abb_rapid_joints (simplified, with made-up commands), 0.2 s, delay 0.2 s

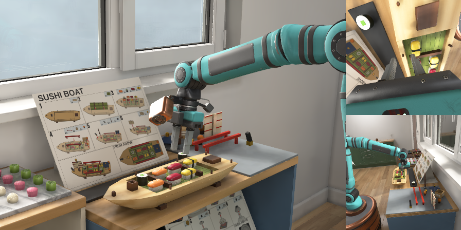R joints -2 7 104 12 70 -98, 703 69 92, -2 19 -98, -99 -11 0, 39. Camera -448 1062 596, 74 -62 -25, -64 -77 2
MoveAbsJ [-2.4,6.8,103.8,11.5,70.4,-98.0], v10, fine, tool0;
g_MoveTo 39.1;

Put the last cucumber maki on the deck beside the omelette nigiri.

MoveAbsJ [0.9,13.6,97.0,0.9,69.1,-99.2], v300, fine, tool0;
